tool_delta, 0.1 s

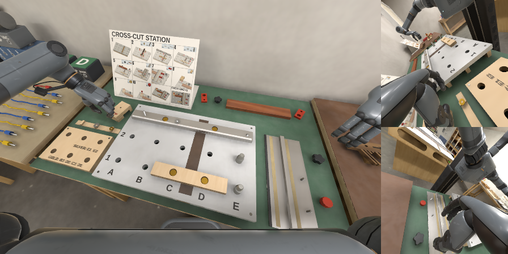R 472 358 242, -1 100 0, -76 -1 -65, 53, tips 17 12 124, 27 81 125, 6 81 125, -16 81 121. L -344 447 401, 1 100 -1, -97 2 26, 18, tips 17 -22 108, 26 -70 109, 6 -44 75, -13 -40 67. Base. Head 0 53. Camera 532, 0 80 60, 100 0 0

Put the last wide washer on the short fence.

R500500500t500500500i500500500m500500500r500500500 L509549521499500500501t500500500i500500500m500500500r500500500 B500500500 E501500
